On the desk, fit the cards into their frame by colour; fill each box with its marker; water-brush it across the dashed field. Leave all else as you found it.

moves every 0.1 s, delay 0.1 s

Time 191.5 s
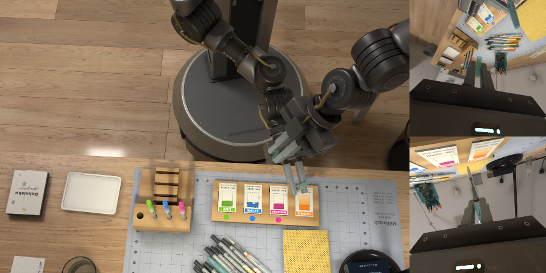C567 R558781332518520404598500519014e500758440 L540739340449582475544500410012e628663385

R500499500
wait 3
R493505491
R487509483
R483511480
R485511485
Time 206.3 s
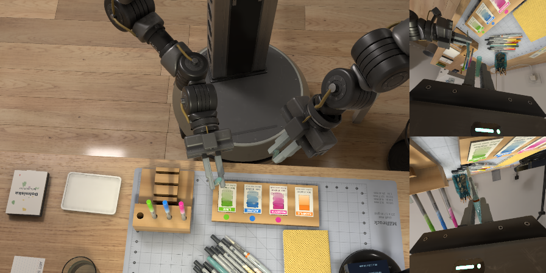C567 R511779336518520404598502519014e458758450 L540739340449582475544500410012e628663385

R512490500490488533500
R517491501486485543500
R518494502484484546500
R519494501482484548500
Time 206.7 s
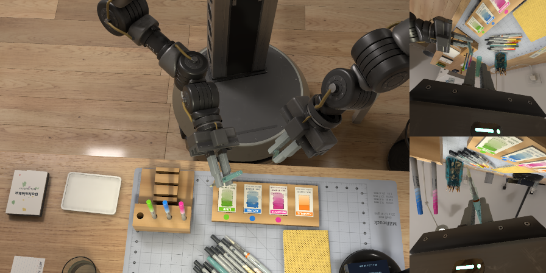C567 R516776336525517405583547530014e454757446 L540739340449582475544500410012e628663385

R518495501480485549500
R519495501479485548500
R518495502478486548500e490492477
R519494502476486548500e491492475
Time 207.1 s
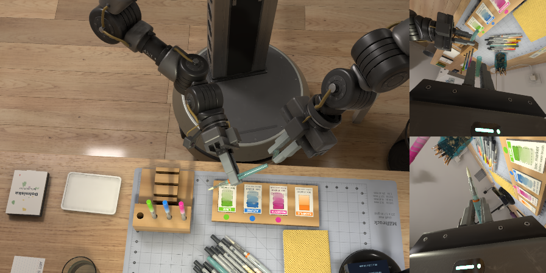C567 R524773336536512407522595521014e449754436 L540739340449582475544500410012e628663385

R518495502475487547500
R518495501474488546500
R518494501473488545500
R519494502472489545500
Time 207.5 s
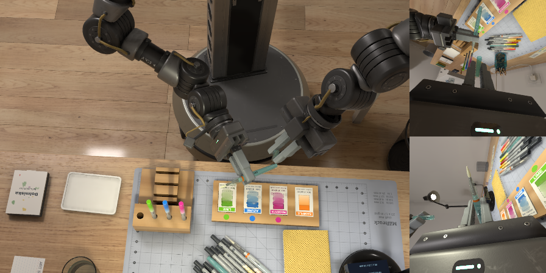C567 R530772337544508410467594492014e447752430 L539739340449582475544500410012e628663385

R518495502471490545500
R518495502470491544500
R518495502469491543500
R517494502470492539500
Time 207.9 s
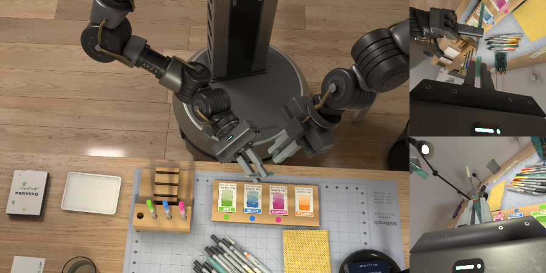C567 R538769337553503415422542453014e447749420 L540739340449582475544500410012e628663385

R514493501473493534500
R509492501483495522500
R504493501492497511500
R501495501497499503500
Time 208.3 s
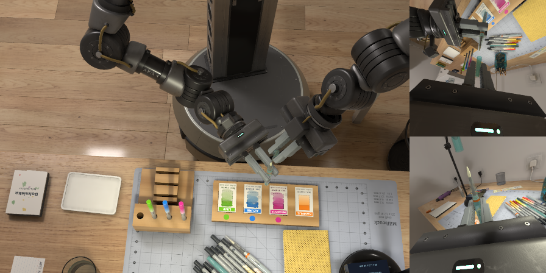C567 R542767338558501419419502442014e447747416 L540739340449582475544500410012e628663385

hold
hold
hold
R501495500500500500490e499497495
R500489500
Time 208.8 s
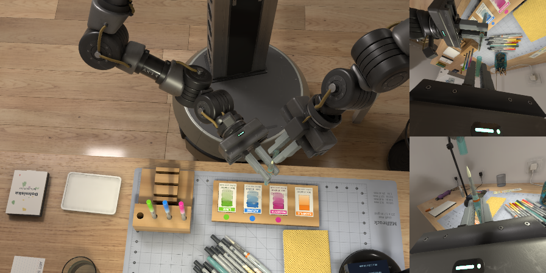C567 R542766338559500419419500441014e446746415 L540739340449582475544500410012e628663385

R500484499
R500484499
R500483500
R500484500
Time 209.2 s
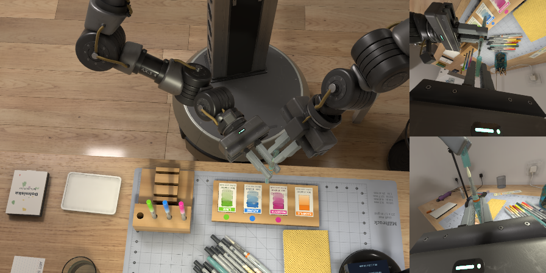C567 R542761338559500419419500441013e445744413 L540739340449582475544500410012e628663385

R500484500
R500484500
R500482501500500500500
R500481501
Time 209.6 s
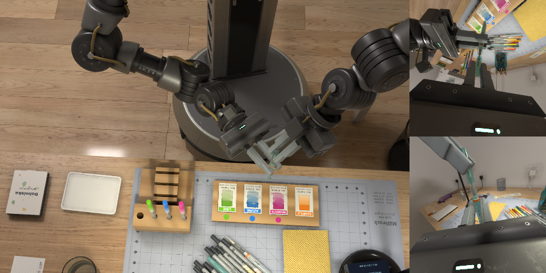C567 R542755337559501419419500441013e443743412 L539739340448582475544500410012e628663385

R500483501
R501487500
R501496500
R501504500 L501508500500500499500
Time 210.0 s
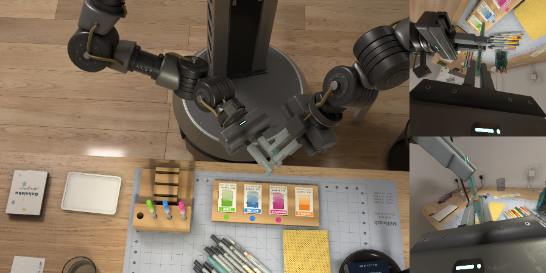C567 R542752338558503419419500442013e442742411 L539737340448581475543500410012e629662385

R501508500
R500507500
R500505500
hold
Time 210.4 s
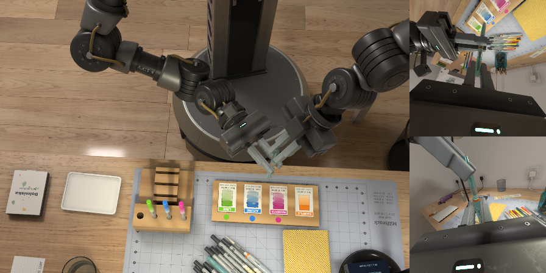C567 R542754337559500419419500441013e443743412 L540739340448582475543500410012e628663385

hold
L500498500500500500532
hold
R500502501
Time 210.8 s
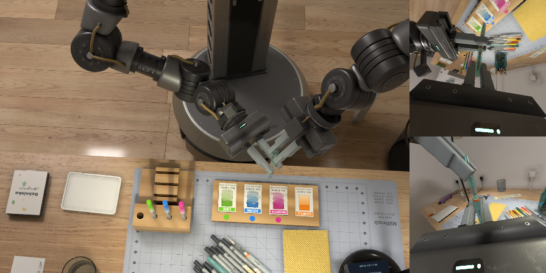C567 R542754337558500419419500442013e443743412 L539739340449582475544499410020e628663385

hold
hold
hold
R500501500
R500507500
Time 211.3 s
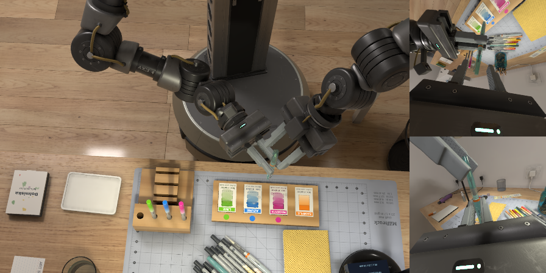C567 R542755338559500419419500441013e443743412 L540739340448582475543500410044e628663385

R500514500
R498524500500501500500
R495529500500502500500
R481526499500505500500
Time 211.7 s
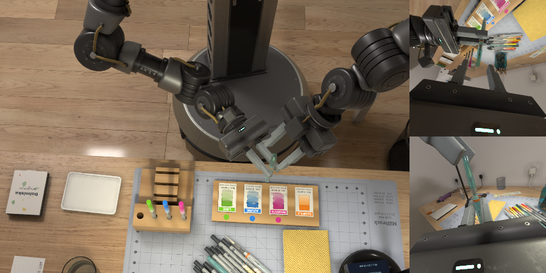C567 R541763337558500418418500442013e445745414 L540739340448582475544500410044e628663385

R465516496500510500500
R449506494501514501500
R441501493500516500500
R438498494500516500500e479495514
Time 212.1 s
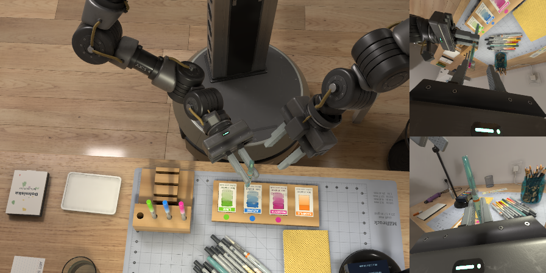C567 R527767336547501411411500453013e442746419 L540739340448582475543500410044e628663385

R438498494500517500500
R438498494500517500500
R438498494499517500500
R437499494499517500500
